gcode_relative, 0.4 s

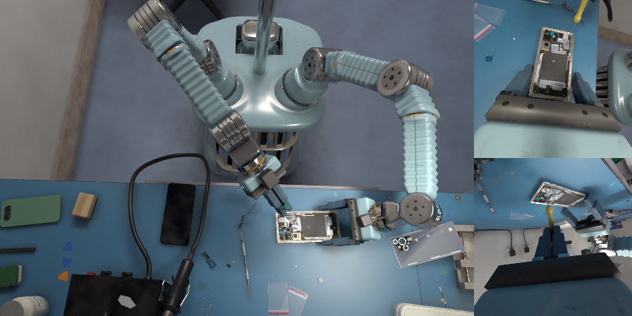R 576 37 101, 60 57 -55, -69 72 0, 8. L 601 156 23, 4 -74 -67, -100 -6 0, 77. Camera 754 -78 930, -34 0 -94, -3 100 1

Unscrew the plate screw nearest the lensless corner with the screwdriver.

T1 G91 G1 X-1.4 Y1.5 Z-1.2 A0.0 B-0.2 C-26.0 S0.2
T2 G91 G1 X-0.1 Y-0.2 Z0.0 A0.0 B0.0 C0.0 S67.5
